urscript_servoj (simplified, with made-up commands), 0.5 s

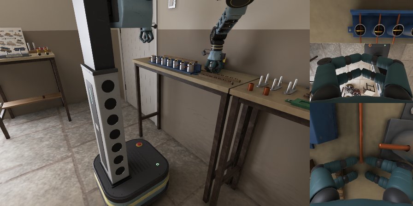R joints 84 39 -114 89 -95 61 -133, 486 -198 814, 0 0 -100, 100 8 0, 13, tips 19 -15 109, 19 15 109, -19 15 109, -19 -15 109. L joints 93 82 -101 139 -96 84 -33, 325 265 960, 0 0 -100, 0 -100 0, 0, tips 19 6 109, 19 -7 109, -19 -7 108, -19 6 108. Torso joints 729. Base. Camera -314 -755 1063, 51 74 -43, 82 -57 -1
right: servoj([1.4637, 0.6869, -1.9980, 1.5470, -1.6507, 1.0714, -2.3277])
right: rq_move(224)
right: set_thumb([0.019, -0.015, 0.109])
right: set_index([0.019, 0.015, 0.109])
right: set_middle([-0.019, 0.015, 0.109])
right: set_ring([-0.019, -0.015, 0.109])
left: servoj([1.6197, 1.4335, -1.7668, 2.4299, -1.6806, 1.4693, -0.5737])
left: rq_move(255)
left: set_thumb([0.019, 0.006, 0.109])
left: set_index([0.019, -0.007, 0.109])
left: set_middle([-0.019, -0.007, 0.108])
left: set_ring([-0.019, 0.006, 0.108])
set_torso([0.729])
set_base([0.000, 0.000, 0.0000])

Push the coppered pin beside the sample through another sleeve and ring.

right: servoj([1.4615, 0.6868, -1.9987, 1.5462, -1.6542, 1.0672, -2.3260])
right: rq_move(249)
right: set_thumb([0.019, -0.010, 0.109])
right: set_index([0.019, 0.010, 0.109])
right: set_middle([-0.019, 0.010, 0.109])
right: set_ring([-0.019, -0.010, 0.109])
left: set_thumb([0.019, 0.005, 0.108])
left: set_index([0.019, -0.004, 0.107])
left: set_middle([-0.019, -0.005, 0.107])
left: set_ring([-0.019, 0.005, 0.107])
set_base([0.000, 0.000, -0.0002])
